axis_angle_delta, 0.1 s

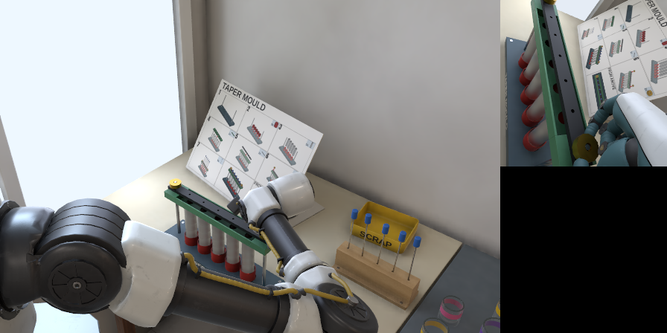R 429 -453 949, 0 0 -100, 99 10 0, 12, tips 17 28 106, 18 66 107, 7 44 64, -9 41 57, -22 41 52. Base. Camera -426 -314 1729, 82 -10 -56, -11 -99 1

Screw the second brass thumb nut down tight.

position: 0.0 0.0 0.0; rotation: 0.00 0.00 -1.00 25.6; gripper: 0.0; thumb: 0.2 0.6 -0.2; index: 0.1 -0.5 -0.2; middle: 0.0 0.1 -0.1; ring: -0.1 0.1 -0.1; little: 0.0 0.0 0.0
base: 0.0 0.0 0.0
